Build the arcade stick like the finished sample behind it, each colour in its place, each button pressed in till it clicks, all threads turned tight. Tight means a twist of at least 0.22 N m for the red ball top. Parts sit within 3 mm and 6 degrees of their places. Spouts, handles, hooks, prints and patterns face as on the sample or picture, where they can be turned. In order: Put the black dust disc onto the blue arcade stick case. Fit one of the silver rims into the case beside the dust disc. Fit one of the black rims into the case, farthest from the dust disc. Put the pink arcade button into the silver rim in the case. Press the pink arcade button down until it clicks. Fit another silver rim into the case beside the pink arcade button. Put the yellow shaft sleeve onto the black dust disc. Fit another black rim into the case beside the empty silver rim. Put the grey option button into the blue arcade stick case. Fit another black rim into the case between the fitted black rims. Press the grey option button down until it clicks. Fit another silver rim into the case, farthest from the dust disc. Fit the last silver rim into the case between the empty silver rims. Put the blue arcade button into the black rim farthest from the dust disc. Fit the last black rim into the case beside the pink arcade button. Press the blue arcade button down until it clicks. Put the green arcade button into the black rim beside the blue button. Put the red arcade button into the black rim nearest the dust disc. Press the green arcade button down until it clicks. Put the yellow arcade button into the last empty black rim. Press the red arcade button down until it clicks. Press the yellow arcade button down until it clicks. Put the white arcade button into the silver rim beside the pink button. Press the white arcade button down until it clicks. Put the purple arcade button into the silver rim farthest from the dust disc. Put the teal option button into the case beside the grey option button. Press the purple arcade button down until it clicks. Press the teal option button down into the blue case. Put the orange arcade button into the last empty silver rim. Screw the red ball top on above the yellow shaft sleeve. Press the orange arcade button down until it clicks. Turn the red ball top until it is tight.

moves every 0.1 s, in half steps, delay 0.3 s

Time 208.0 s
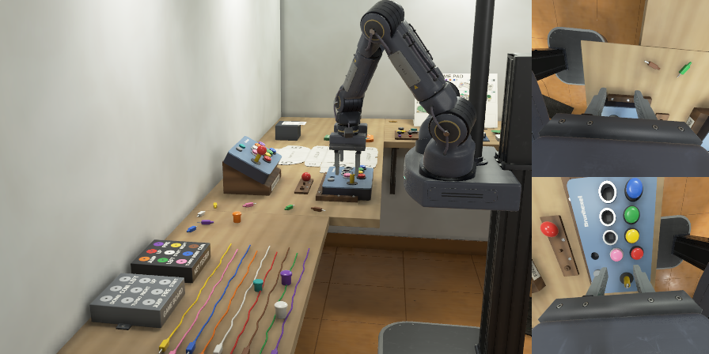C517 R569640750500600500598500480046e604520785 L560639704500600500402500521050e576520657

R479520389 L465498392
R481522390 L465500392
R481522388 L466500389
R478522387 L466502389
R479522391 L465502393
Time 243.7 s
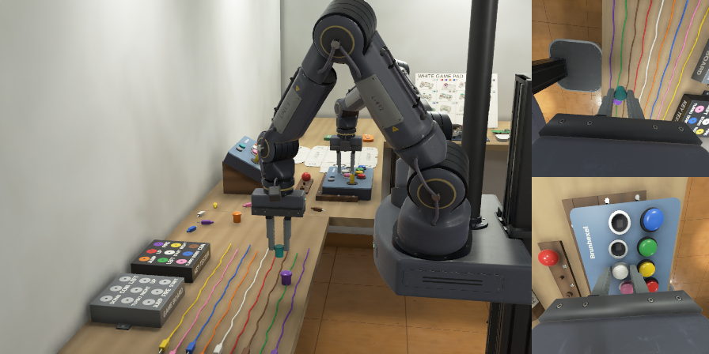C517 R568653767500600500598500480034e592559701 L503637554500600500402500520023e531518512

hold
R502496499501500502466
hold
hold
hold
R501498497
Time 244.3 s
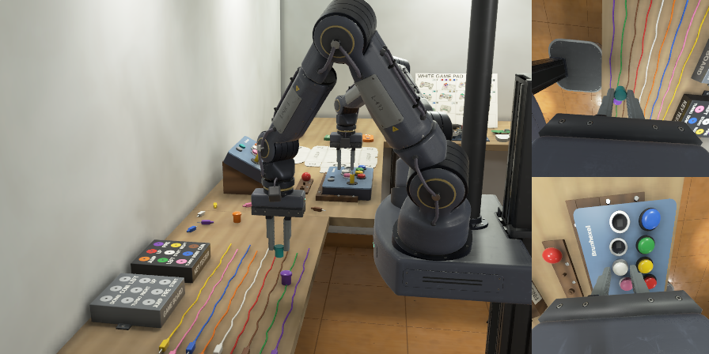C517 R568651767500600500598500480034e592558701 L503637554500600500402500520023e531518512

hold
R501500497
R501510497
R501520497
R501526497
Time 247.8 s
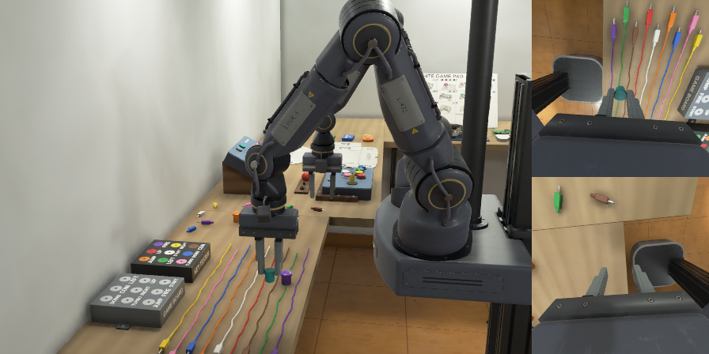C517 R537645666500600500598500480046e578519667 L497637523500600500402500520023e539517497

R467506393
R469508392
R469508392
R469508390
R467508391e439518441
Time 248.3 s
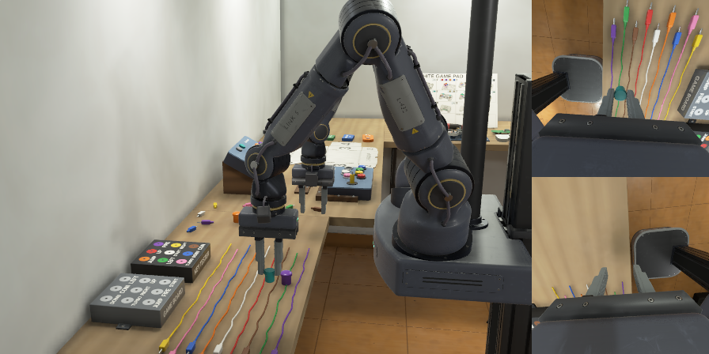C517 R528647638500600501598500480046e563520658 L497637523500600500402500520023e539517497

R467510391e442522437
R467510391e447524432
R469512392e452526430
R469512392
R470512394
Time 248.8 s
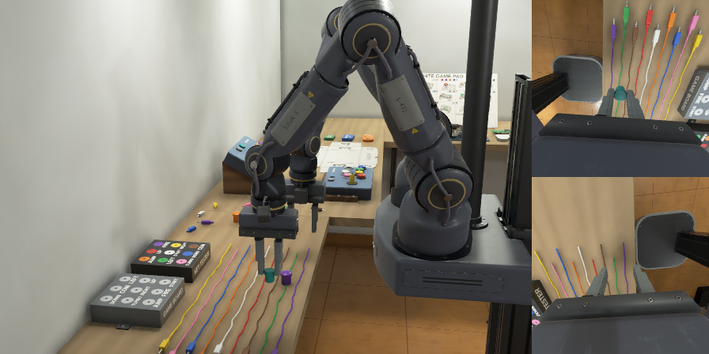C517 R519650610500600500598500479046e547523642 L497637523500600500402500520023e539517497

R469510397
R472510406
R478510423
R485508444
R491502469
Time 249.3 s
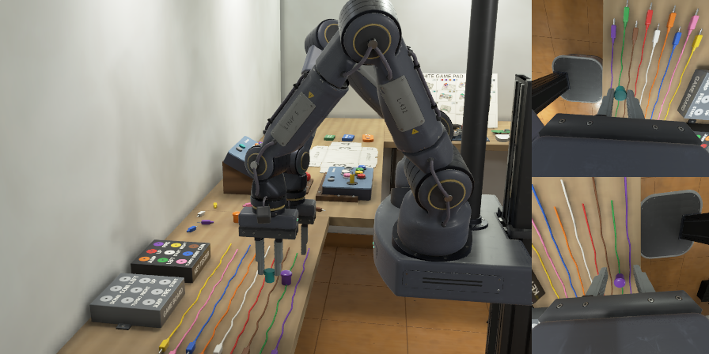C517 R510653583500600500598500480046e536530623 L497637523500600500402500520023e539517497

R497500484
hold
R501500502
hold
hold
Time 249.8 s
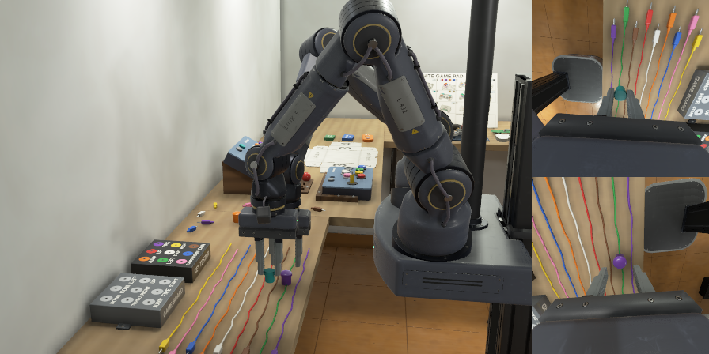C517 R507654572500600500598500479046e533535614 L497637523500600500402500520023e539517497

hold
hold
R503500503 L503498503
R504500505 L504498505
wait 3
R502508506
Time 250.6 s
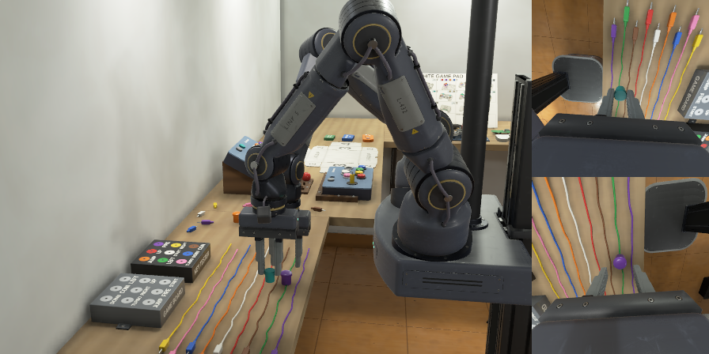C517 R507655572500600500598500480046e532535614 L497637523500600500402500519023e539517497

R503518509
R505530509
R504532505
R503526501
R501514502
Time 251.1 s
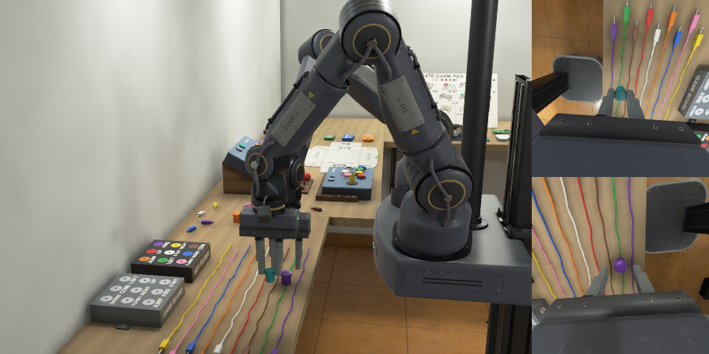C517 R507657573500600500598500479046e532536614 L497637524500600500402500520023e539517497

hold
hold
R503498501500500500460
R503498501500500500460
R503500501500500500460
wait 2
R502498499500500500465
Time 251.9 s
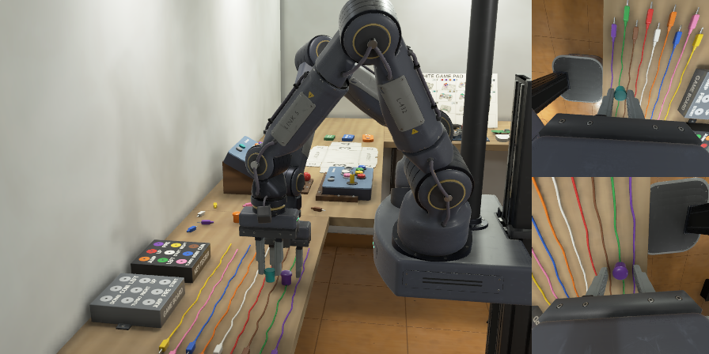C517 R507662574500600500598500479046e530539613 L497637524500600500402500520023e539517497

hold
hold
hold
hold
hold
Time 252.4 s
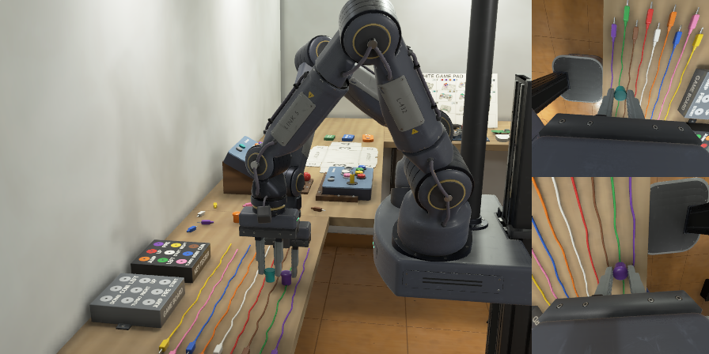C517 R507662573500600500598500479026e530539612 L497637524500600500402500520023e539517497

hold
R501484502
R501468504
R506450513
R513442525
R521442550
R532452574
R538458593
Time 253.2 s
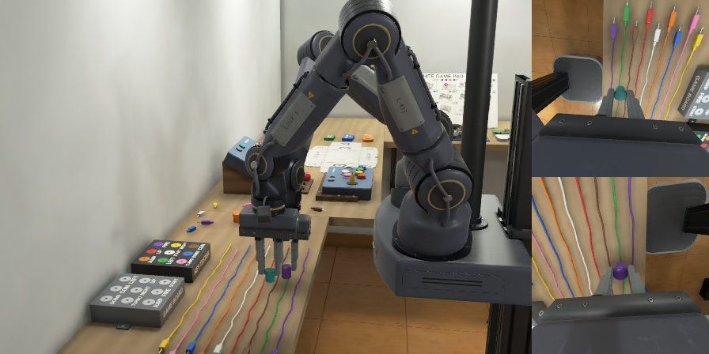C517 R508656574500600500598500480026e532535615 L497637524500600500402500520023e539517497

R542462598500498500500
R543464601
R544468603
R542472602
R541476600
